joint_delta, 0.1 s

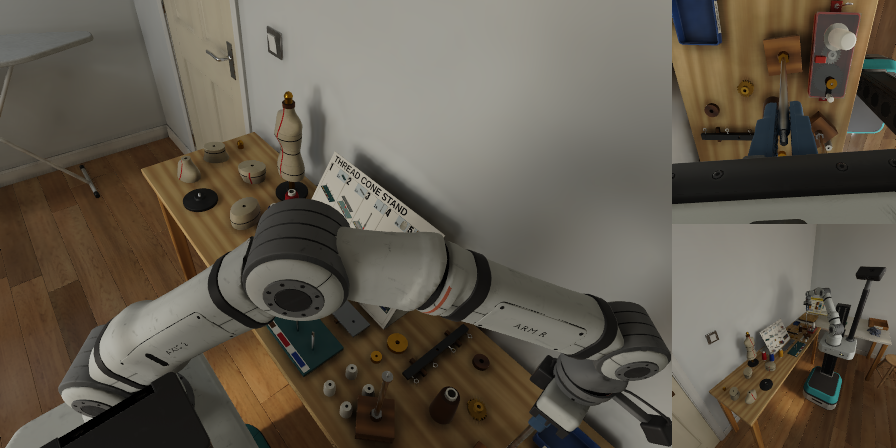R joints 132 39 71 0 70 -138, -373 -474 305, 0 0 -100, -10 99 0, 10. Torso joints 532. Base. Camera -348 -62 919, 55 -47 -69, -62 -78 5

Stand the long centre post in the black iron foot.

R500499502500499500490 B500500500
